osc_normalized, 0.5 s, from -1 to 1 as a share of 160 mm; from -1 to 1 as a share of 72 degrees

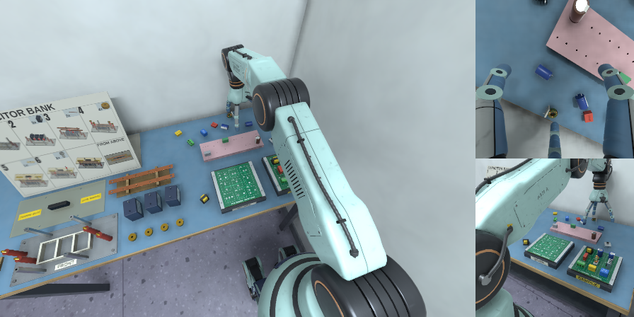R 639 1 863, -13 -8 -99, -4 100 -7, 142, tips 0 -82 147, 71 41 147, -71 41 147. Base. Camera 41 191 1489, 52 -15 -84, -28 -96 0

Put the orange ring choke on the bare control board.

[0.019, -0.011, -0.064, 0.000, 0.000, 0.000, -1.00, 0.000, 0.000, 0.000, 0.000, 0.000, 0.000, 0.000, 0.000, 0.000, 0.000, 0.000, 0.000]
